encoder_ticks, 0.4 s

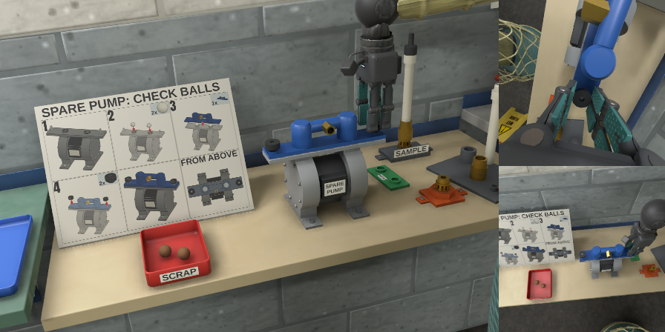R joints 117 24 81 109 114 85 -8, 608 71 989, 0 0 -100, 100 1 0, 29. Torso joints 485. Camera -312 551 1406, 87 -19 -45, -25 -96 -8
3380,2319,2970,3288,3348,3010,1953,29,485

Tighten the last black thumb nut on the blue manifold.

3446,2304,2895,3285,3397,2956,2467,19,483
